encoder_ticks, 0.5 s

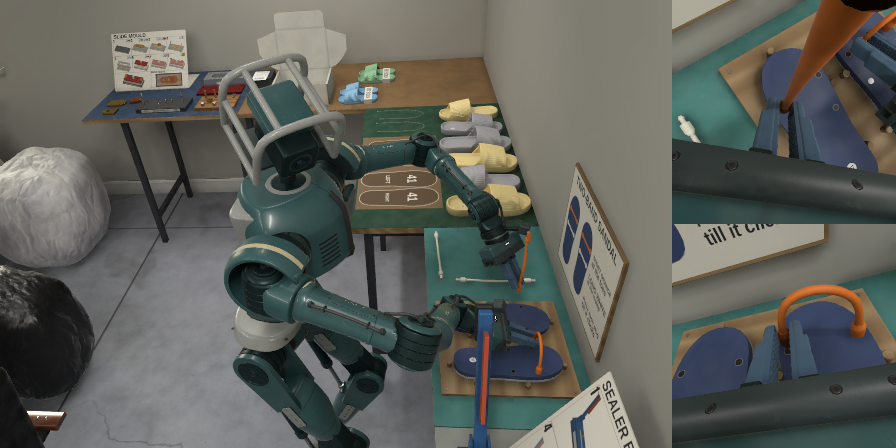R joints 84 13 -122 93 6 -64 -63, 583 -1 65, 89 16 -42, 17 -99 -2, 12. L joints 73 49 -84 104 64 -52 25, 545 146 105, 47 -35 -81, -58 -82 1, 11. Torso joints 405. Base. Camera 461 -937 1088, -27 76 -60, 96 27 -9
3003,2194,662,3105,2111,1316,1328,12,2877,2610,1093,3236,2774,1452,2332,11,405,0,0,2048

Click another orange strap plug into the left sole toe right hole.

2975,2181,655,3076,2089,1321,1340,0,2877,2610,1093,3233,2776,1453,2330,0,405,0,0,2048
